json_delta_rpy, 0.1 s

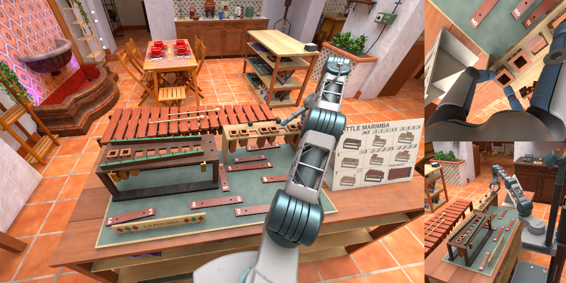R 608 -380 225, 2 -1 -100, 100 0 2, 33, tips 0 -12 158, 126 0 136, 0 40 158, -126 0 136. Base. Head -8 43. Camera 23 151 723, 73 -10 -68, -14 -99 0

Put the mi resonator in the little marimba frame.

{"arm": {"position": {"x": -2.4, "y": 1.7, "z": 18.5}, "rotation": {"roll": -0.8, "pitch": -1.2, "yaw": 0.0}, "grip": 0.11}}
